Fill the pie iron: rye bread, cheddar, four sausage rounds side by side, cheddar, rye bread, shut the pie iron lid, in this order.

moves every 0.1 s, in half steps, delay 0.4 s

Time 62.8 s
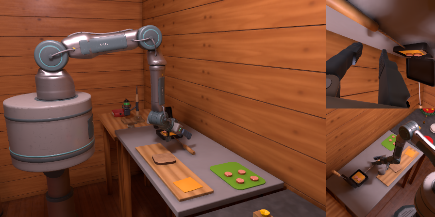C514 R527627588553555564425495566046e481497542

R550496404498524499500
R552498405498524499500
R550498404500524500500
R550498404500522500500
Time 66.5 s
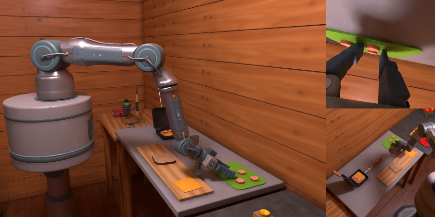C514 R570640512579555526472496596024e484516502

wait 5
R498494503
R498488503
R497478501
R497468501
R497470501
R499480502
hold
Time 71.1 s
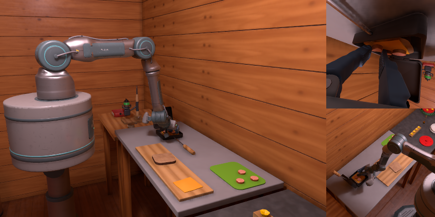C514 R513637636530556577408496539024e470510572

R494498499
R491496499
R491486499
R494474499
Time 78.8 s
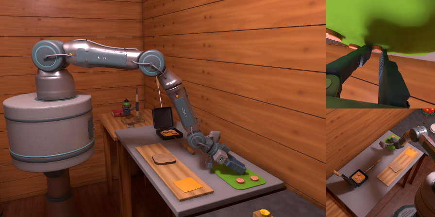C514 R588640515583555500503496600023e485522517

R497474501
R497484501
hold
hold
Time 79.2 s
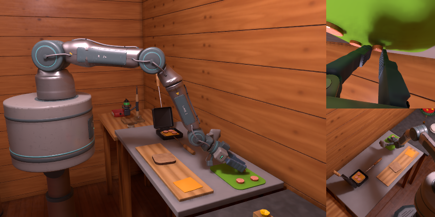C514 R588636516583555500503496600023e485518517

hold
R481482523500498500500
R464468546500494500500
R449466570498488499500
R439480582498484499500
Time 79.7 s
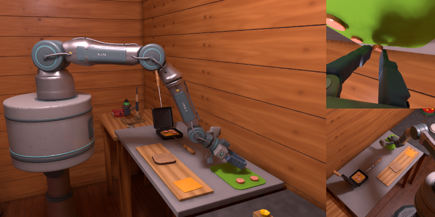C514 R588635515583555500503496600023e485516517

R437488590500480500500
R436492592500476500500
R436494592500472500500
R433498593500470500500
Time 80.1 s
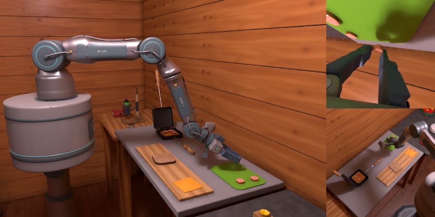C514 R580630526583555505497496600023e485507524

R433498593502468501500
R433498593502468501500
R434498591500466500500
R431498592500466500500
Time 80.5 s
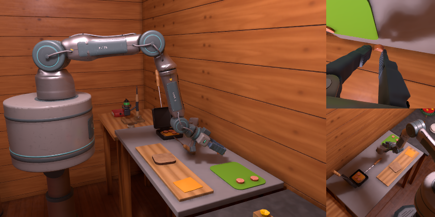C514 R566629546581555519479497598023e484502532

R431498592502464501500
R431498592502464501500
R432498590501464498500
R432496590500466500500
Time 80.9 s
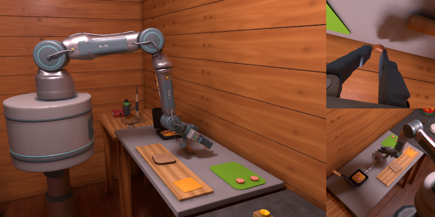C514 R552629566574555538457497590023e482500539

R432498590502466501500
R431496592502466501500
R431498589500468500500
R432498587500470500500
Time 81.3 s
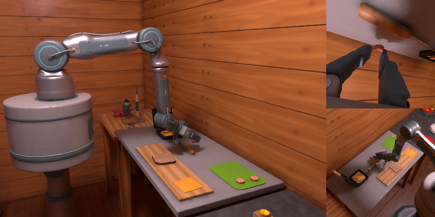C514 R538629586562555555435497576023e480499547

R432500587502472501500
R432502587502474501500
R434510584500478500500
R438518577500480500500
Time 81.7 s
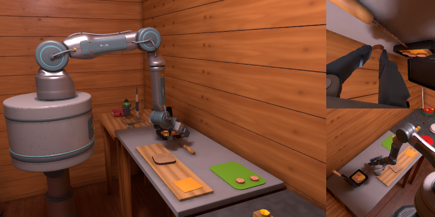C514 R523629605547556568419497559023e477499557

R451528559502486501500
R468532537502492501500
R483522516
R492510505500498500517
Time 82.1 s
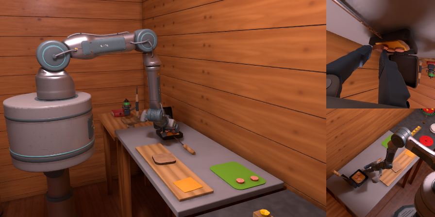C514 R509631624534556575410496543023e471502569

hold
hold
hold
R499498497500502500505
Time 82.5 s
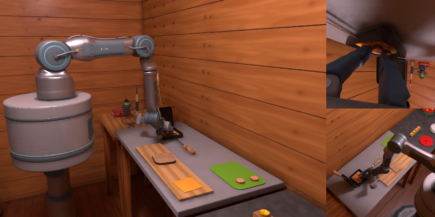C514 R503637632530556578408496539023e469508573

R496498500
R491496499
R491486499
R494472499
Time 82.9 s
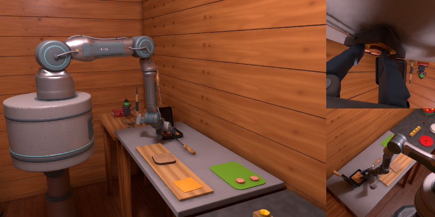C514 R503637632529556578408496538042e469508573

R497470498
R498474499
R498486499
R498492499
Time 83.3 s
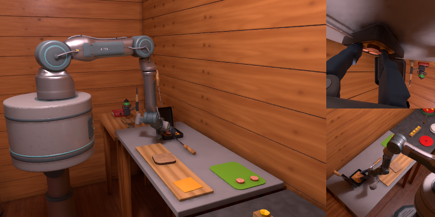C514 R502636633530556577408496539045e468505574

hold
hold
hold
hold
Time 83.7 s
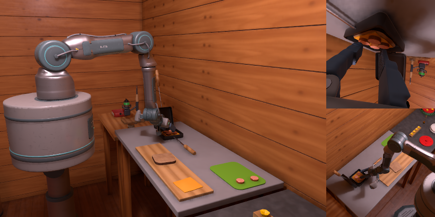C514 R502632633530556577408496539045e468502574

R498498496
R499498494
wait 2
R499496497
hold
R501488487
R504472463503504502500
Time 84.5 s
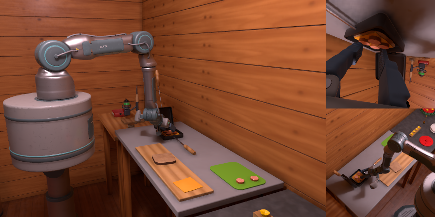C514 R502632632530556577408496539045e468502574

R509464433507510507500
R513468407510516511500
R516478395514520516500
R517486393517526518500
R518492396516528519497
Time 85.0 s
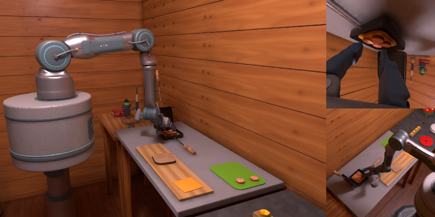C514 R503628625532555577410493542045e471498568

R516494402516528519500
R515494408516528519495
R514496412517528518500
R513498414517528518500
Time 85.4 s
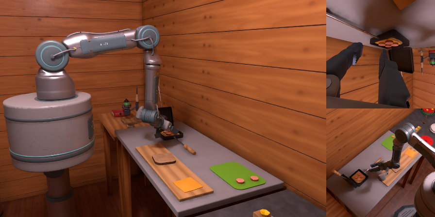C514 R507624602539551577420476556045e478497552

R514498417518528521500
R512496420518528521496
R511496422516528519500
R514496421516528519500
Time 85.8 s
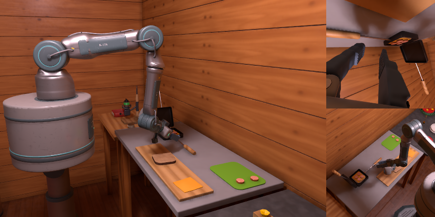C514 R510624583547547574438458566040e483499535

R515496422516528519500
R513496423516528519496
R512496425516528519500
R513498423516530519500
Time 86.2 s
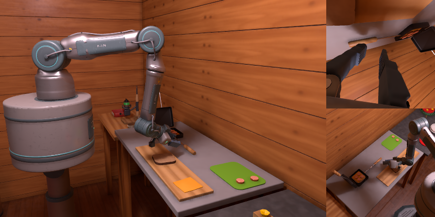C514 R513624565555546570460441570036e484500521

R511498422514530518500
R511498422514528518496
R512496420516528519500
R514498417516528519500
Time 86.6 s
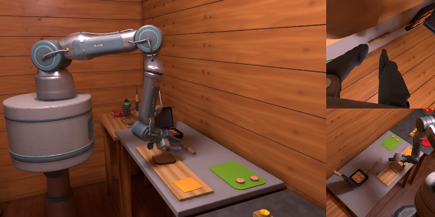C514 R516624548562546563485428568032e484499507

R512498416516528519500
R512498413516528519500
R513496407516528519500
R515498401514528518500
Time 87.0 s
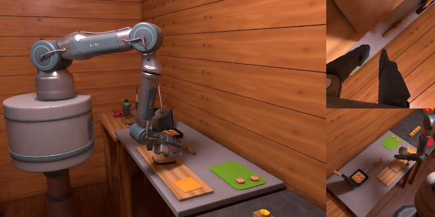C514 R519623531568549555510419558028e481498494

R515500396514528518500
R514506398514526518500
R515510401512522515500
R511518418508516510500
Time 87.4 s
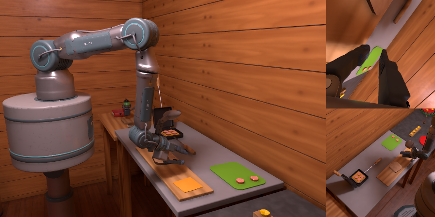C514 R523623510571552547533416543028e476495480

R506524445503508507500
R504522472501504503500
R502510489
hold
